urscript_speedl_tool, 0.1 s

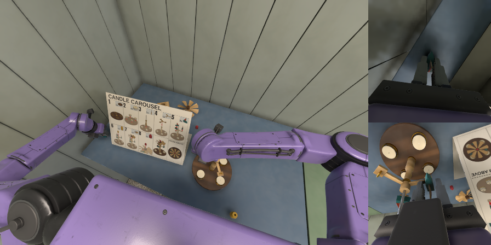R 88 555 212, 10 97 24, -92 0 39, 28. L -465 692 388, -1 97 25, 100 0 3, 15. Base. Head 17 56. Camera 710, 0 83 56, 100 0 0

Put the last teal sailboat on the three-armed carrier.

speedl(in_tool([-0.016, 0.001, -0.057, 0.00, 0.00, 0.00]), a=5) # right
rq_move(180) # right
speedl(in_tool([0.017, 0.000, -0.062, 0.00, 0.00, 0.00]), a=5) # left
rq_move(229) # left
set_base([0.000, 0.000, 0.00])
set_head([0.00, 0.00])
